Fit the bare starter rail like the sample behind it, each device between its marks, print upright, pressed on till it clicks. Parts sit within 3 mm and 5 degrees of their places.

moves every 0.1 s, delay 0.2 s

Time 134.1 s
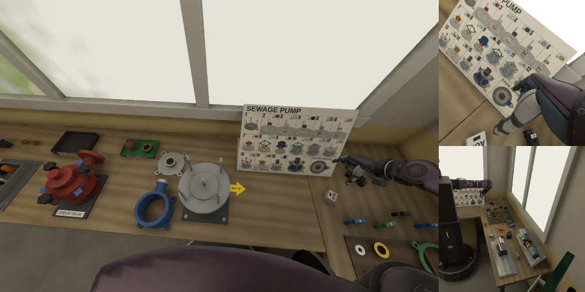C557 R612633310484599499490500599052t513496605i513583606m505537562r492534555l482533550e617555232

R509504501500521502500
R509503501500521501500
R509503502500521501500
R509503502501521501500
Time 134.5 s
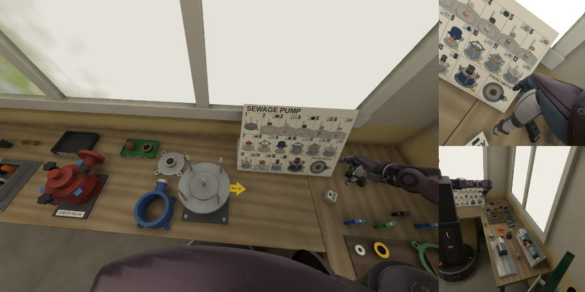C557 R616635311482598503518500598052t513496605i513583606m505537562r492534555l482533550e617555231

R509503501501520501500
R509503501501521501500
R509503501501521502500
R509503502501521502500
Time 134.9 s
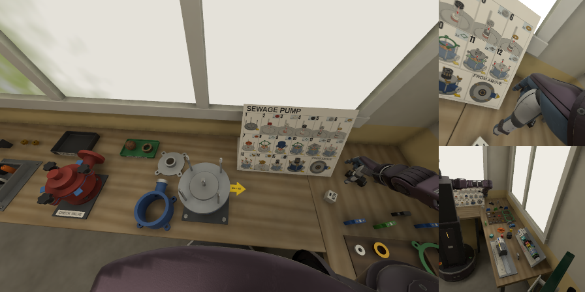C557 R620636311483598509545500590052t513496605i513583606m505537562r492534555l482533550e617555231

R509504501501520501500
R509504501501521501500
R508503501501521501500
R508503502501521501500
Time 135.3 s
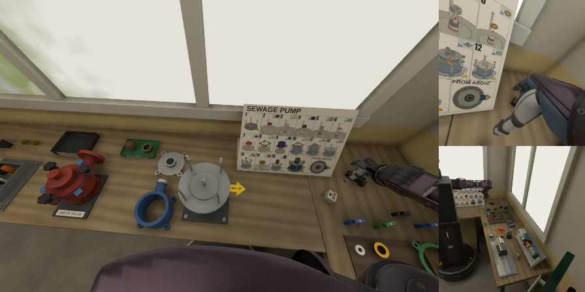C557 R624638312484598515568500573052t513496605i513583606m505537562r492534555l482533550e617556233

R508503502501520501500
R509503501501520501500
R509503501501520500500
R509504501501520500500
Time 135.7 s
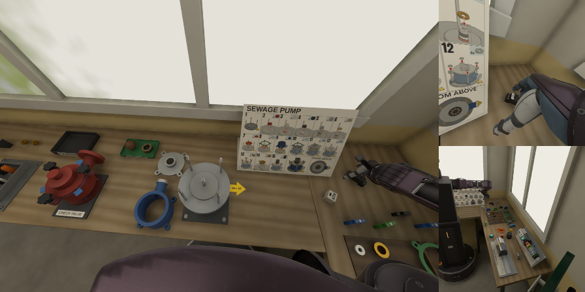C557 R628639313487597521586500551052t513496605i513583606m505537562r492534555l482533550e617558236

R509504501501521500500e499502514
R508503501501521500500e498503515
R509502502502520500500
R509504501501520500500
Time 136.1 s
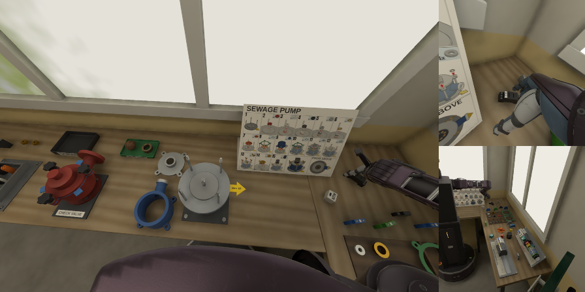C557 R632641313493596525597500525052t513496605i513583606m505537562r492534555l482533550e616559240

R509504502501520500500
R509503502501521500500
R509503502502521500500
R509503502502520499500
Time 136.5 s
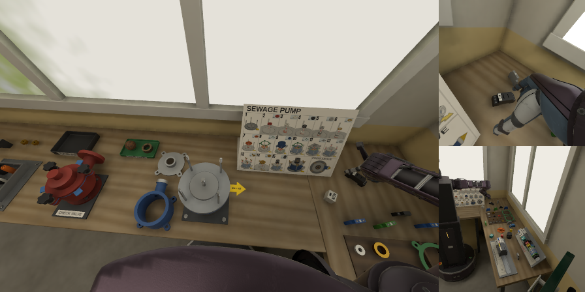C557 R637642314501596528600500497052t513496605i513583606m505537562r492534555l482533550e615561246

R510504501501520499500
R511504501501520499500
R510504502501520500500
R510505502502520499500
